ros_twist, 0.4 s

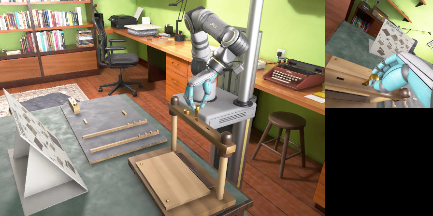R 363 368 282, 6 9 -99, 90 -44 1, 13, tips 13 27 104, 20 52 106, 6 53 105. Base. Camera 829 976 620, -44 -79 -42, -87 49 0

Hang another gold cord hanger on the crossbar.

twist: {linear: {x: -0.002, y: -0.002, z: -0.011}, angular: {x: 0.00, y: 0.00, z: 0.00}}
gripper: {position: 0.000}
thumb: {thumb_x: 0.000, thumb_y: 0.000, thumb_z: 0.000}
index: {index_x: 0.000, index_y: 0.000, index_z: 0.000}
middle: {middle_x: 0.000, middle_y: 0.000, middle_z: 0.000}
cmd_vel: {linear: {x: 0.000, y: 0.000}, angular: {z: 0.000}}
